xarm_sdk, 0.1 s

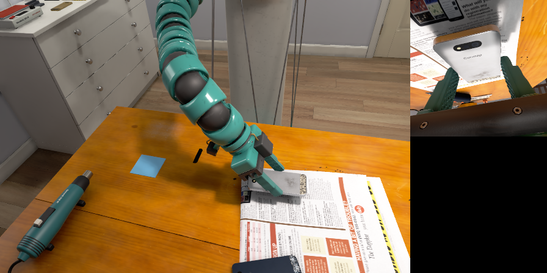R 727 197 802, -5 62 -79, -100 -7 0, 58. Camera 1166 227 1316, -69 -29 -66, -31 95 -10
arm.set_servo_cartesian([726.6, 197.5, 802.1, 179.8, 38.1, -86.1])
arm.set_gripper_position(450)

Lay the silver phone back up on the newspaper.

arm.set_servo_cartesian([722.2, 204.4, 791.3, 179.7, 38.1, -80.7])
arm.set_gripper_position(382)
